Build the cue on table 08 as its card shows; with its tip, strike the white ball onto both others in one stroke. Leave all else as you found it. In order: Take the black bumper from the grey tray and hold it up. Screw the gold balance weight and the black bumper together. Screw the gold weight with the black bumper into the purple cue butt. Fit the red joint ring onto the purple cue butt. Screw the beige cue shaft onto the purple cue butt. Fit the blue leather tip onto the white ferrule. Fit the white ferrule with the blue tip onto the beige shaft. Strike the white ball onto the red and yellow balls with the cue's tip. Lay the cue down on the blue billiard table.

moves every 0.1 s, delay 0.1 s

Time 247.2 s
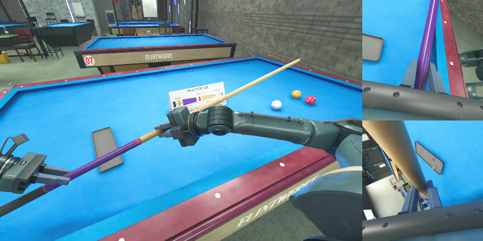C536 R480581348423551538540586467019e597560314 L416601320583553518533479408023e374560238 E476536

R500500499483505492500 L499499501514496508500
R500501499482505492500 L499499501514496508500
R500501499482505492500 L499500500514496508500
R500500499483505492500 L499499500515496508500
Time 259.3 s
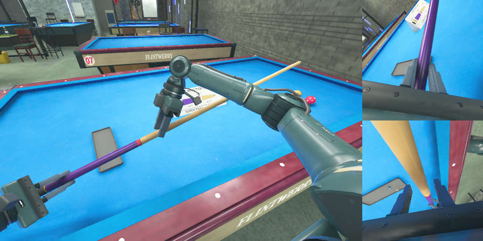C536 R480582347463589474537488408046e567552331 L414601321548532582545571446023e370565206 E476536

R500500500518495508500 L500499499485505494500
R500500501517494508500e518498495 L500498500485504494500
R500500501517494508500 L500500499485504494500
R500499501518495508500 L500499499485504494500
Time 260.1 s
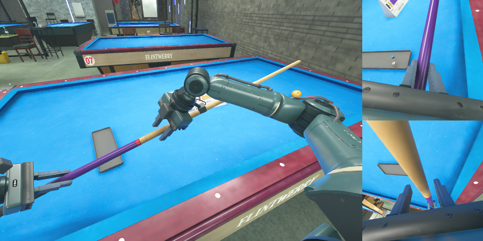C536 R479582348445583510547541422046e581553326 L415602321565551556545533417023e369560216 E476536

R500499500518494508500 L500499499485504494500
R500499500517495508500 L500500499485505494500
R499500500517495508500 L500499499485505494500
R500500501517495508500 L501499499485505494500
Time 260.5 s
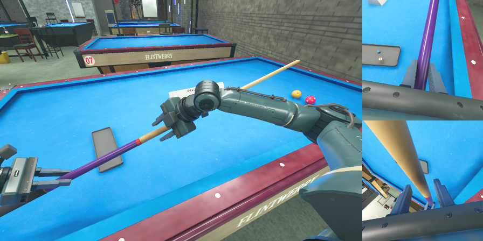C536 R479582348435571525547564439046e588555321 L415602320574555539542509409023e370560224 E476536

R500500501518494508500 L501499499485504494500
R500499500518494508500 L500499499485504494500e505497523
R500499500517495508500 L500498500485504494500
R500500500517495508500 L500499499485505494500
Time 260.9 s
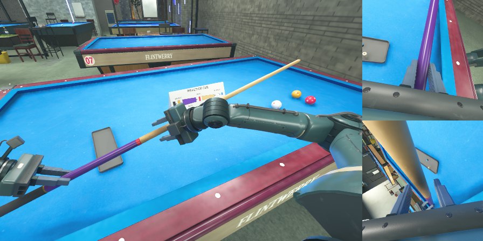C536 R479581348424555536542583463046e594558316 L415601320581554522535484408023e372559233 E476536

R500500501518495508500 L500500499484505494500
R500499500518495508500 L500499499484504494500
R500499500518495508460 L501499500485504494500
R500499500518494508460 L500499499485504494500
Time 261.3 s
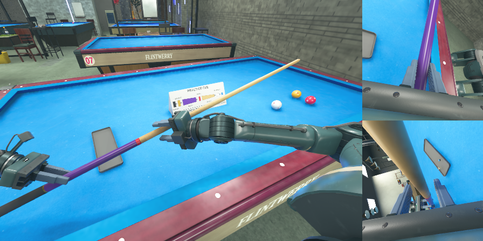C536 R479581348416535542533594488046e599561311 L415601320587549504526461412023e376560243 E476536

R500499501517495507460 L500499499486505495500
R500500500510497505465 L500499500491503497500
R500500499
hold
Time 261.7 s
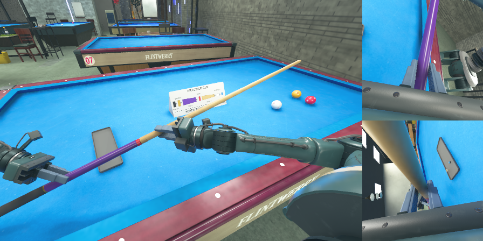C536 R479581348411520542525596508020e601567307 L416602319590542491518445418023e382561253 E476536

R500499500499500499500 L500499500501499501500
R500500500493502497500 L500500501505497503500
R500500500486504494500 L500500501511496506500
R500500499483506492500 L499499501514495507500
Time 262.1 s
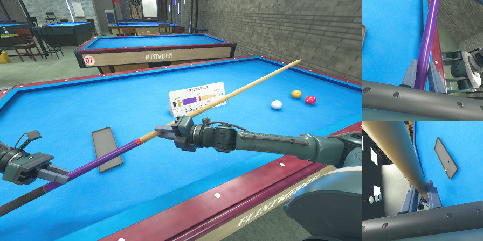C536 R479581348413525542528596501019e601566308 L416602320589545495520450416023e381561251 E476536

R500500499482506492500 L499499500515494508500
R500501499482506492500 L500500501515494508500
R500500499483505492500 L500499501514494508500
R500500499483505492500 L499499501514495507500
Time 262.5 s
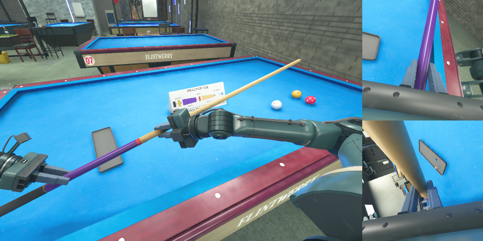C536 R479581348420546539539589474019e598559313 L416601320584552513531474409023e375560240 E476536

R500501499482506492500 L499500501514495508500e492496478
R500501499482506492500 L499500501515495508500
R500500499483505492500 L499500501515495508500
R500500499483505492500 L499500501514495508500
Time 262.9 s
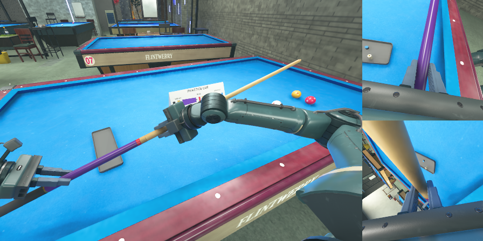C536 R479582348430564531545574449019e593556318 L415602320577555531539498408023e371559230 E476536

R500500499482505492500 L499500501514495507500
R500500499482505492500 L499500501514495508500
R499500499483505492500 L499500501515495508500
R499500499483505492500 L499500501515495508500
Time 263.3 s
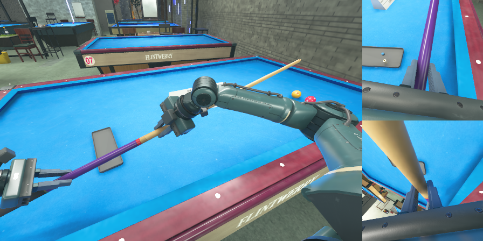C536 R479582348440578518547552429019e586554323 L415601321569553549544522413023e369560221 E476536

R500500499482505492500 L499500501514495508500
R500500499482505492500 L500500501514495507500e499499486
R500500499483505492500 L499500501514495508500
R500499499483505492500 L499500500514495508500
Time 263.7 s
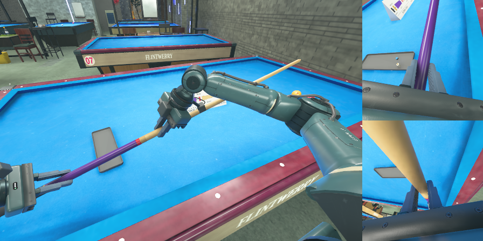C536 R480583348450587500545526415019e579552327 L415601321560547565547545424023e369560214 E476536

R500500499482505492500 L499500500515495508500
R500500499482505492500e481494507 L499500501515495507500
R500500499482505492500 L500500501514496507500
R500499499483505492500 L500499501514496507500
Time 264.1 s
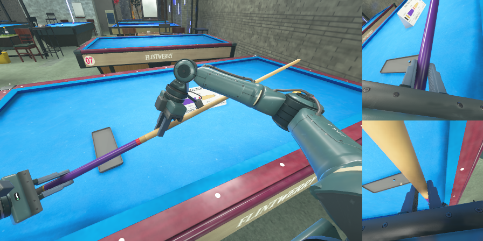C536 R480582347460590480540498408019e571550330 L414601321550536578547565440023e369562208 E476536

R500499499483505492500 L500500501515496508500
R500500499482505492500 L500500501515496508500
R500500499482505492500 L500500501515496508500
R499499499483504492500 L500499501515496508500
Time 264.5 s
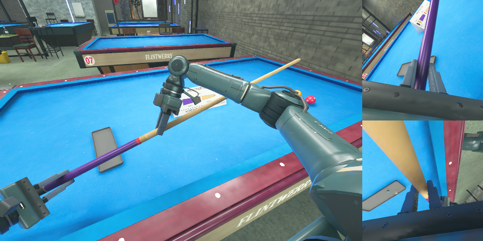C536 R480582347468586460530469410019e563550332 L414600321542522588543581459023e373571203 E476536

R499499499483504492500 L501499500515496508500
R500500499482505492500 L501499500515496508500e537547487
R500501499483504493500 L501500500514496508500e541545490
R500500499489503495500 L500500500509498505500e528528495
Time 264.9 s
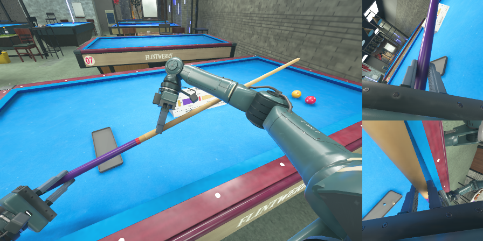C536 R480582347473577442518445419019e555550333 L414600321534506594537591481023e385589196 E476536

R500500499495501498500 Le511510499
L501500501502500502500e505504501
R501500500 L501500501e504504501
Le504504501
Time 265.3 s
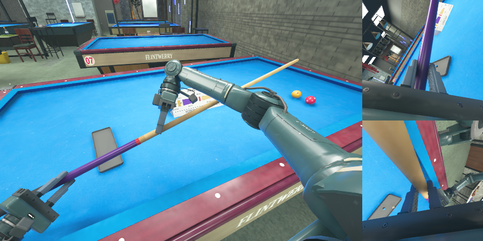C536 R480582347474574439516441421019e552551333 L413601321532503595535592486023e391595194 E476536

Le504504501
Le504504501
R500499500498500499540 Le504504501
Le504504501
Le502502501
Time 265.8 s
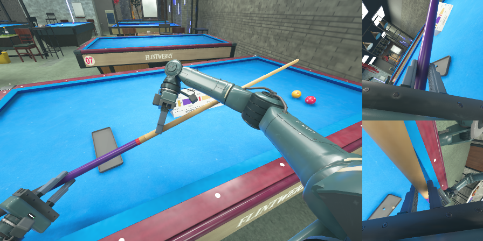C536 R480582347474574438516440421025e552551333 L413601321532502595535593486023e392596194 E476536

R501500499 Le498498500
Le498498500
L500499500500501501500e498498501
R501500500500500500537 L500499500e498498501
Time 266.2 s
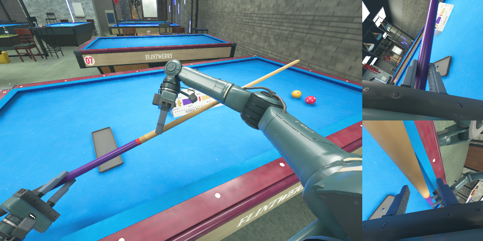C536 R480582346475574437516439422059e552551333 L413601321532501595534593487023e393597195 E476536

R501498502502499501500 Le498499500
R502495503505499502500 Le498498500
R504489506510497505500 Le498498500
R506485508514496507500 L500499499
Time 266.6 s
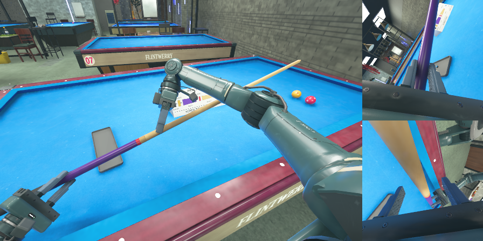C536 R480581347474575439517442421082e553550333 L413601321532501595534593487023e392596195 E476536

R507483509516495507500 L501499497499500501500
R508482510516495507500 L502497495498500502500
R513483510516494506500 L505496491496501503500
R519486511516493504500 L507493487494502505500
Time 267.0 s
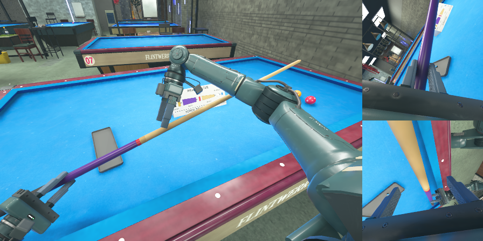C536 R484574352469585457529466411096e561545332 L414600320532504595534593485023e389592193 E476536

R527489511516492501500e525488496 L510491482491503506500
R535492511514492498500 L511491478490504506500
R540495510512492495500 L510491478490504505500
R542499509510492494500 L510492480491504505500
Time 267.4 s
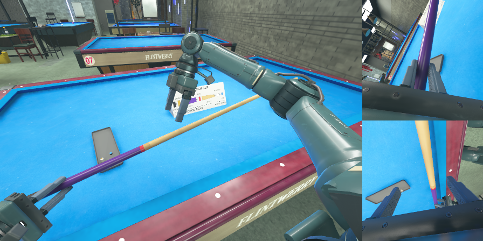C536 R494570356472592472539484409096e569542331 L418598313532516593529592474023e376573193 E476536

R544500509510492493500 L505493480491502505500
R550499510512491491500 L502493477491502505500
R555499511513490490500 L495492476491502504500
R558499512513490490500e531493483 L485494476493502503500
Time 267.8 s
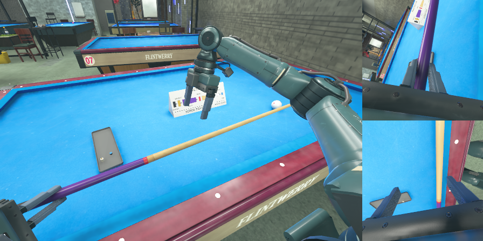C536 R513569360485598485549494413096e580540327 L420595304532530590523589461023e369553192 E476536

R551499511511492491500e527494484 L479495480496501503500
R531499506507495494500e516497489 L484498488
R514501503503497497500 L490500494
R507501502502498498500 L494502496
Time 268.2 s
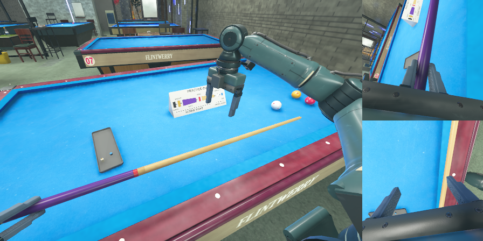C536 R533569364497600499558501419096e591539321 L413593297534538586520587455023e371543185 E476536

R507499501 L494501496500501501500
R507499501501499499500 L493502495500500502500
R507500502502499499500 L492501495e502499493
R508500502502499498500 L494502495e502499494
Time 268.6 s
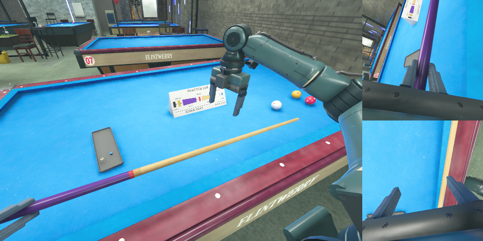C536 R536569365500600501560501420096e593539320 L411593296534538586519587454023e371542183 E476536

R508500501502499498500 L495501495
R508499501502499499500 L494501496
R507500501501498499500 L494502496
R507500502501498499500 L494501496
